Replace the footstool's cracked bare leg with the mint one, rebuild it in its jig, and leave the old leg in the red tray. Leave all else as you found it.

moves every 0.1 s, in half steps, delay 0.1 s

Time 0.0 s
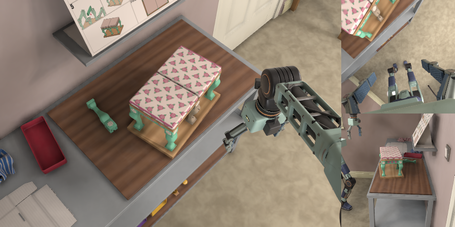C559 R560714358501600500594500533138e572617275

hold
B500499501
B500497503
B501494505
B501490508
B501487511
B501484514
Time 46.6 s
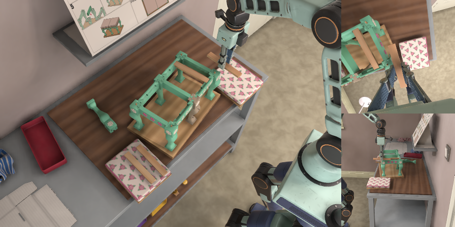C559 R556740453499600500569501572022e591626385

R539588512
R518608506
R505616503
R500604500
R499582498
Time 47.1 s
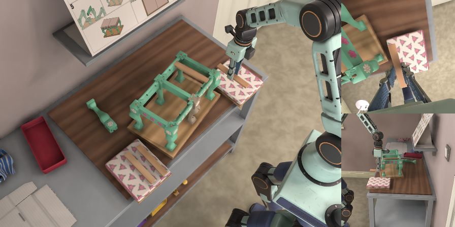C559 R565764456500600499571501571022e588634397

R499550498
R500524500
R500510500
hold
hold
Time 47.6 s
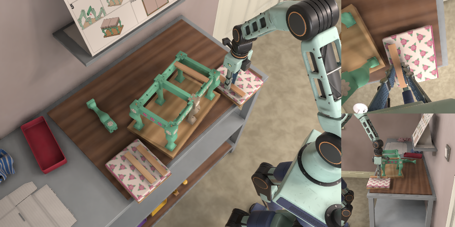C559 R565777456500600500570501571022e584640403

hold
R500502500
R500506500
R500510500
R500510500
R500510500
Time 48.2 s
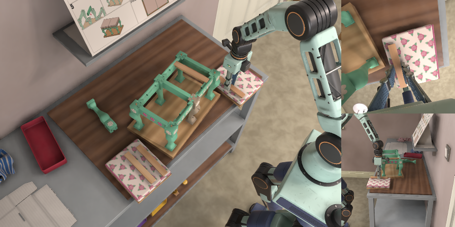C559 R565779456500600499570501571022e584641404

R500510500
R500500500
hold
hold
hold
hold
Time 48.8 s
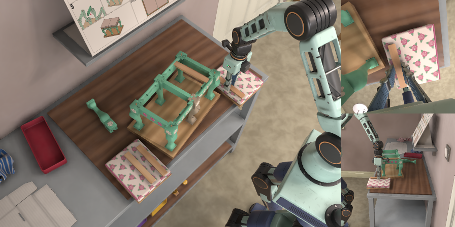C559 R565779456500600500570501571022e584641404

hold
R500500500500500500516
hold
hold
hold
R500498500
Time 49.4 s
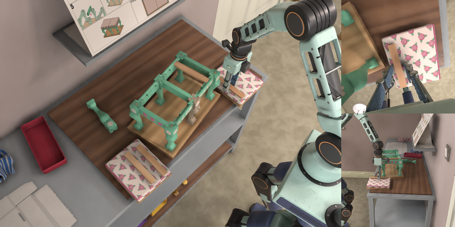C559 R565779456500600500570501571038e584641404

R500482500
R500462500
R500434500
R500410500500498500500
R497392500500496500500
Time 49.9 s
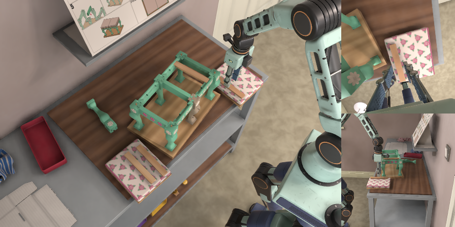C559 R565769456500600500570500571038e586637400

R494390499500494500500
R480398498500492500500
R462416495500490500500
R440438490499490498500
R420458488499490498500
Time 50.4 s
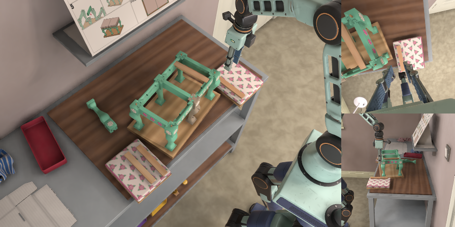C559 R559742455499600501565500576038e593627388

R402478484500490500500
R390492482500492500500
R390500482500494500500
R396502484500496500500
R423508488
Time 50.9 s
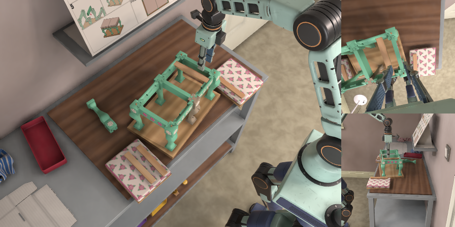C559 R532738451501600500559499580038e583631387

R448514490
R476516496
R494514499
R500508500
hold
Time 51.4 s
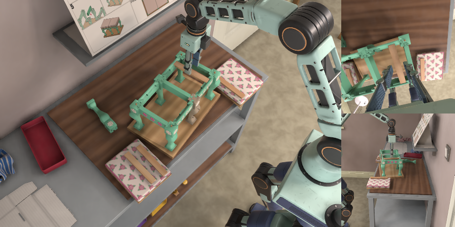C559 R523741449501600500559499581038e576636389

hold
hold
R500512500500496500500
R499522498
R499526498500498500500
R500522500
